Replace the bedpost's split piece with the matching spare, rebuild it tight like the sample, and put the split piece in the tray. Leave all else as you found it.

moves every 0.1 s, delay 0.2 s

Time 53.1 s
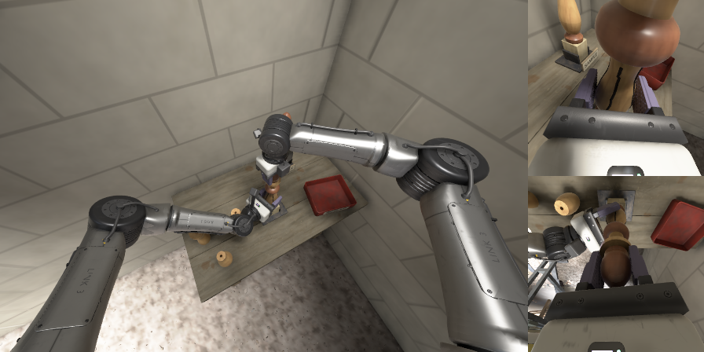C558 R506619326500600500564500577040e583569299 L509655330567517572573500432055e412600284 E496558

hold
hold
R499496500500500500511
hold
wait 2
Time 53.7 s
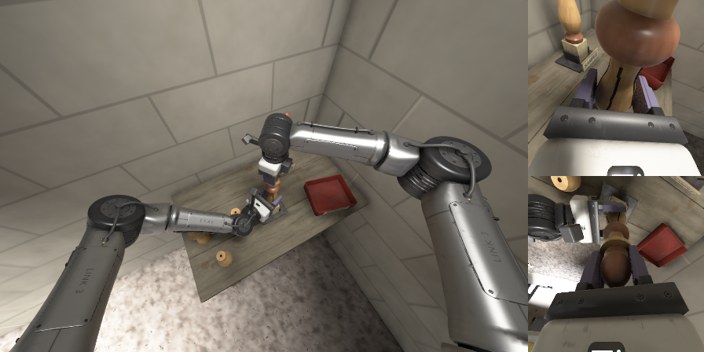C558 R506619326500600500547500588040e583569299 L509655330567517572573500432055e412600284 E496558

hold
hold
R500501500500513500500
R500501500500535500500
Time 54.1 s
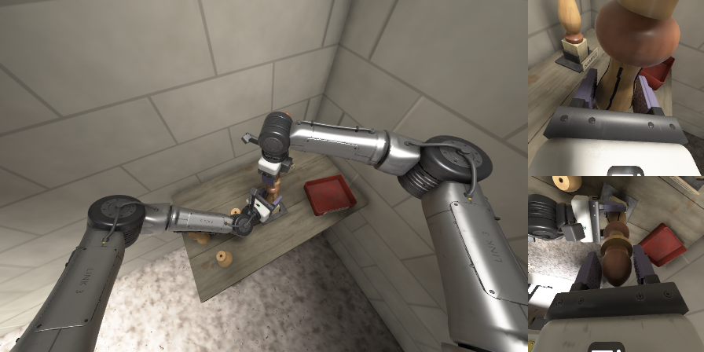C558 R506617326500600500547500588051e583569299 L509655329567517572573500432055e412600283 E496558

R500500500500550500500
R500500500500555500500e500499500
R500501500500555499500
R500501500500555499500
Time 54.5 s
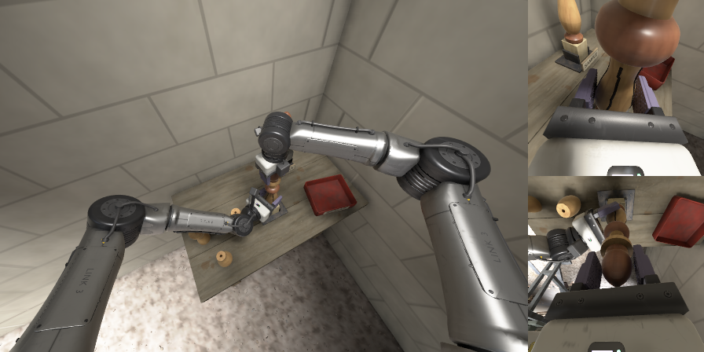C558 R506618326500600500586500550051e583570299 L509655330567517572573500432055e412600283 E496558

R499501500500555500500
R500500500501556500500e500500500
R500500500501556500500
R500500501500555500500
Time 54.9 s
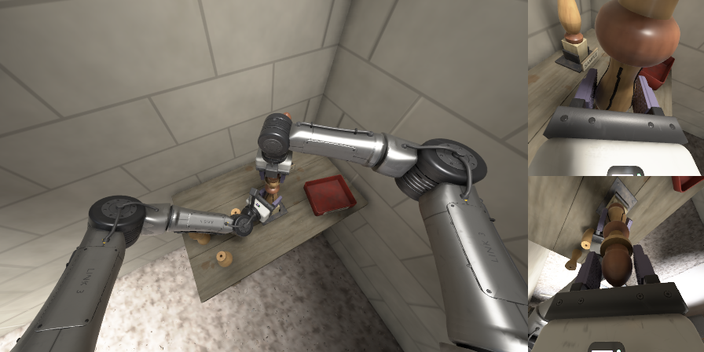C558 R506619326500600500595500470051e583571299 L509656329567517572573500432055e412600283 E496558

R500500501500555500500e500501500
R500500500500555500500
R499500500500556500500e500500500
R499500500500556500500
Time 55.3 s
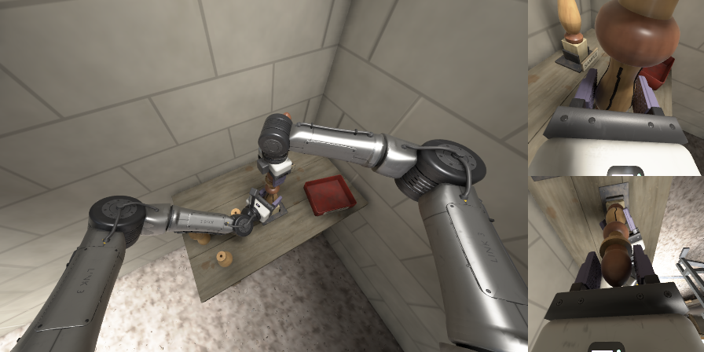C558 R506619326500600500532500405051e583571299 L509656329567517572573500432055e412600283 E496558

R500500500500555500500
R500500500500555500500e500501500
R500500500500555500500
R499500500500555500500e500500500
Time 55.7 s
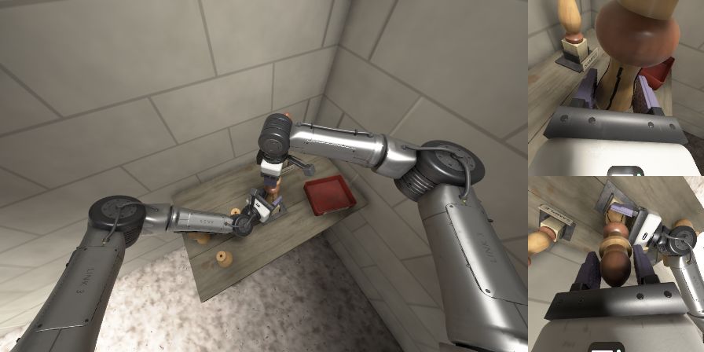C558 R506619326500600500461500408051e583572299 L509655330567517572573500432055e412600283 E496558

R500501500500556500500
R500500501501556500500
R500500500500555500500e500501500
R499501500500555500500
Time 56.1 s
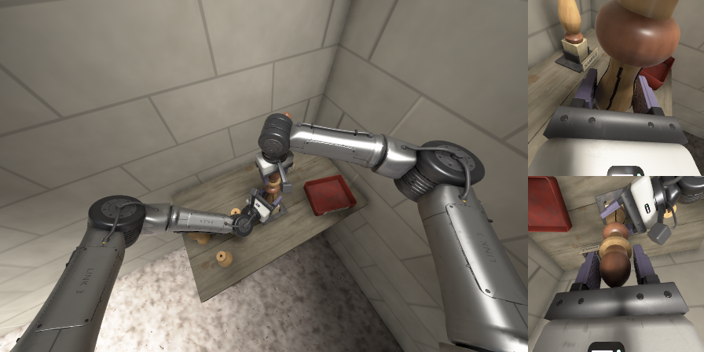C558 R506619326500600500405500468051e583572299 L509655329567517572573500432055e412600283 E496558

R499501500500556500500
R499500500500555500500e500500500
R500500500500543500460
R500500500500521500460
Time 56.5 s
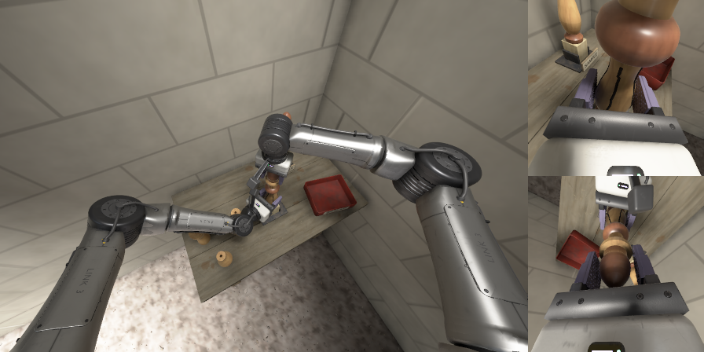C558 R506619326500600500413500549051e583573299 L509655330567517572573500432055e412600283 E496558

R500500500500505500460
hold
hold
R500500500500500500460
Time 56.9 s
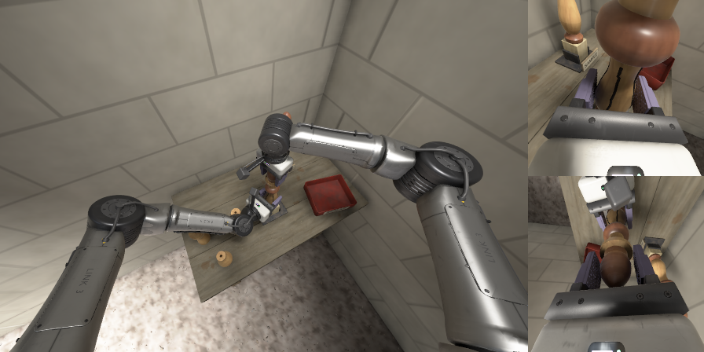C558 R506619326500600500430500571046e583573299 L509655330567517572573500432055e412600283 E496558

R499500501500500500490
R499500501500500500490
R499500501500487500490
R499500501500465500500
R499500501500450500500
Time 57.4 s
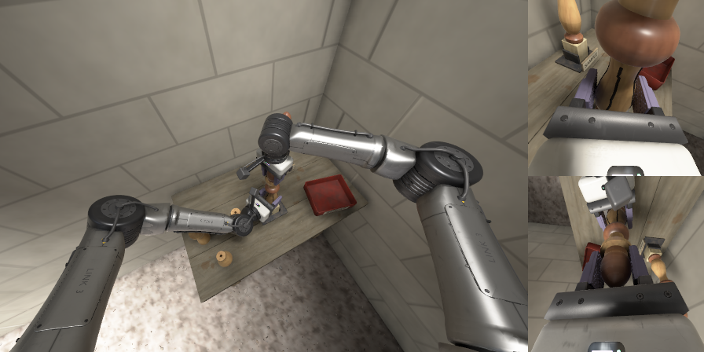C558 R506619326500600500428500570040e583572299 L509655330567517572573500432055e412600283 E496558

R499499501500445500500e500497500
R499499501500444500500
R499499501500444500500
R499499501500444500500e498496501
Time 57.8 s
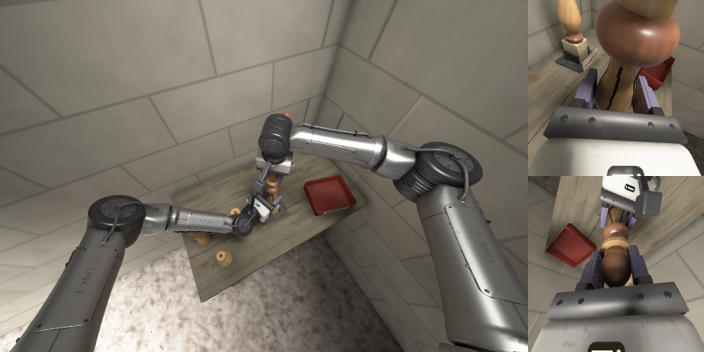C558 R506619326500600500400500505040e583572299 L509656330567517572573500432055e412600283 E496558

R499499501500443500500
R499499501500443500500
R498499501499444500500
R498498501499444500500e497495501
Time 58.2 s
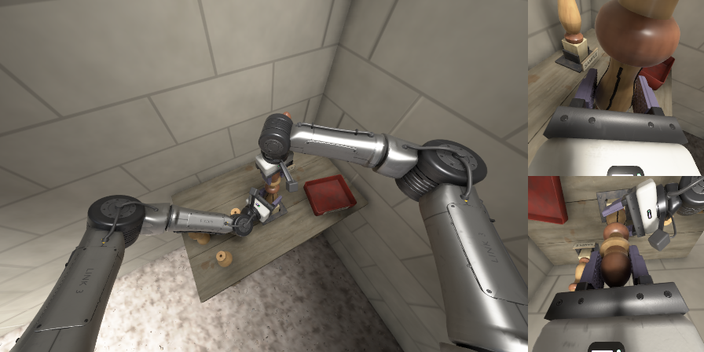C558 R506618326500600500423500437040e583571299 L509655330567517572573500432055e412600283 E496558

R498498501500444500500
R498498500499443500500
R498498500499443500500
R498498500499444500500
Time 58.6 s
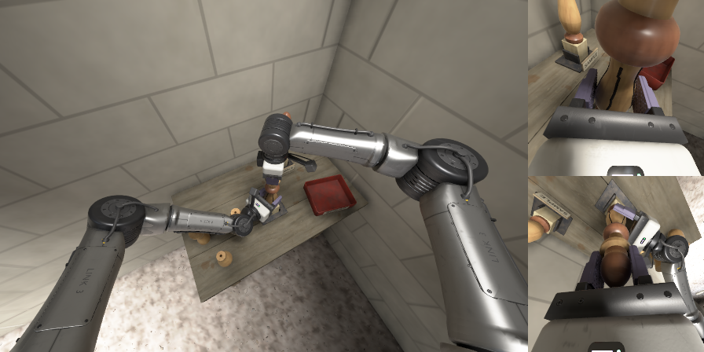C558 R506619326500600500495500400040e583570299 L509655330567517572573500432055e412600283 E496558

R498498500499444500500e500497500
R498497500499443500500
R498497500499444500500
R498497500499444500500e497497501
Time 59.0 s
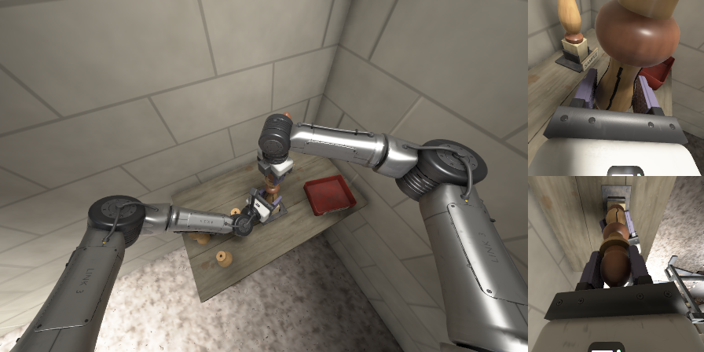C558 R506619326500600501577500437040e583571299 L509655330567517572573500432055e412600283 E496558

R498497500499443499500
R499497499499443499500
R499497499500444499500e500497500
R499496500500444500500
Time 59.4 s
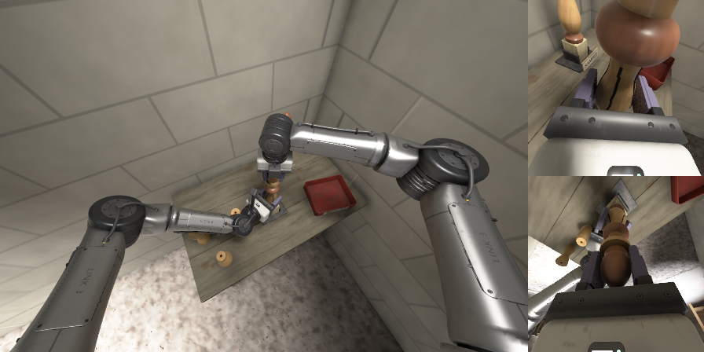C558 R506619327500600500599500516040e583571299 L509655330567517572573500432055e412600283 E496558

R499496500500444500500
R499496500500456500500e498495501
R499496500500479500500
hold
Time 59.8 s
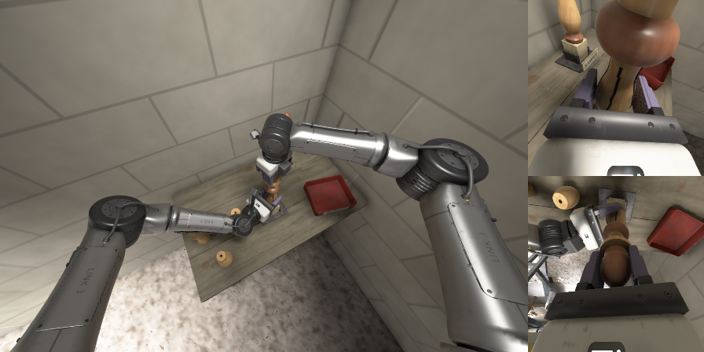C558 R506619326500600500556500583040e583570299 L509655330567517572573500432055e412600284 E496558

hold
R499496500500500500511
hold
hold
hold
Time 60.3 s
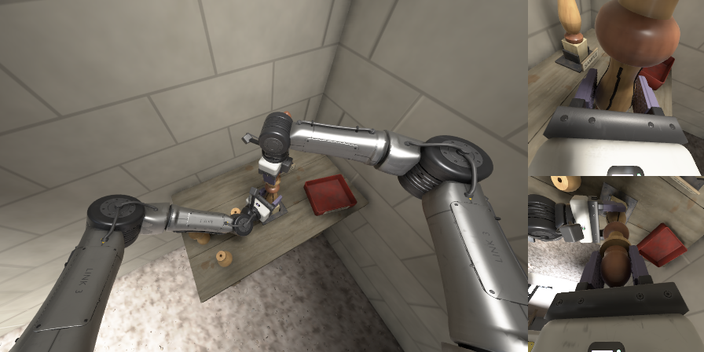C558 R506618326500600500547500588040e583569299 L509655330567517572573500432055e412600284 E496558

hold
R500500500
R500501500500504500500
R500501500500523500500
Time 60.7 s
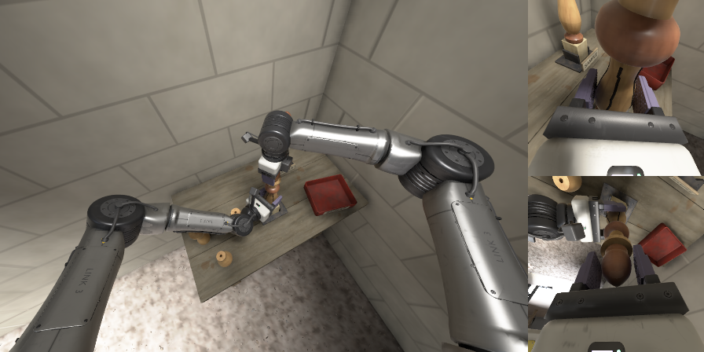C558 R506617326500600500547500588051e583568299 L509655329567517572573500432055e412600284 E496558

R500501500500544500500
R500500500500554500500
R500500500500555500500e500499500
R500501500500555499500
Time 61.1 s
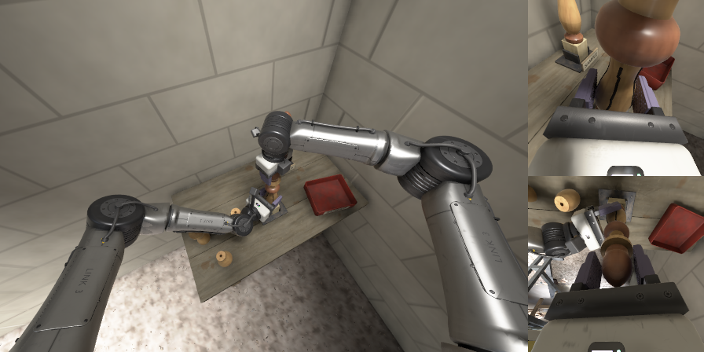C558 R506617326500600500581500559051e583569299 L509655329567517572573500432055e412600284 E496558

R500501500500555499500
R499500500500555500500e500500500
R500500500500556500500
R500500501500556500500
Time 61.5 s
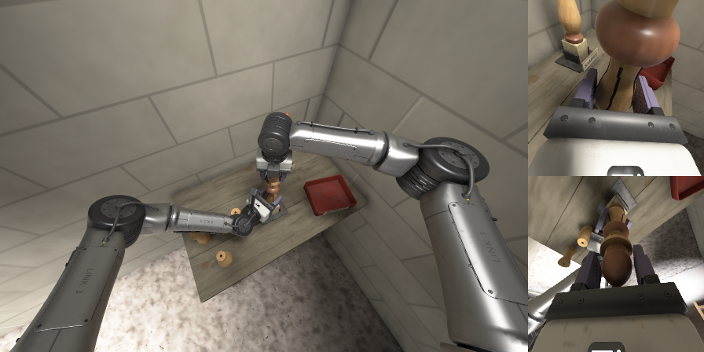C558 R506618326500600500595500470051e583569299 L509655329567517572573500432055e412600283 E496558

R500500500501555500500
R500500500501555500500e500500500
R500501500500555500500
R499500501500556500500
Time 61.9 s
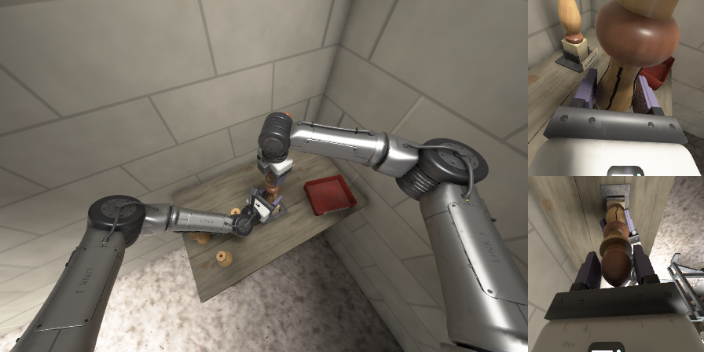C558 R506618326500600500542500409051e583570299 L509655330567517572573500432055e412600283 E496558

R499500500500556500500e500500500
R499500500500555500500
R500500500500555500500
R500500500500555500500e500501500
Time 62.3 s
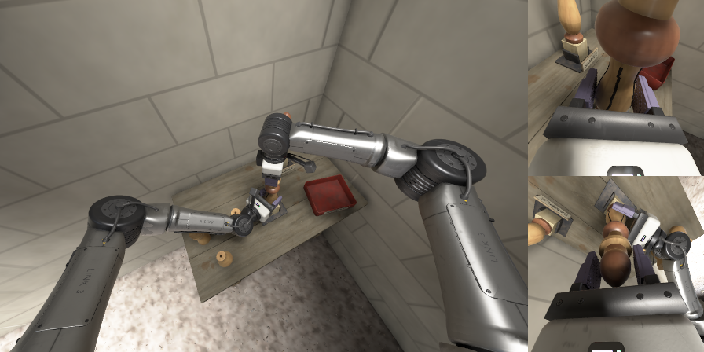C558 R506618326500600500470500405051e583571299 L509655329567517572573500432055e412600283 E496558

R500500500500556500500
R500500501500556500500
R500501500501555500500e500501500
R499501500501555500500
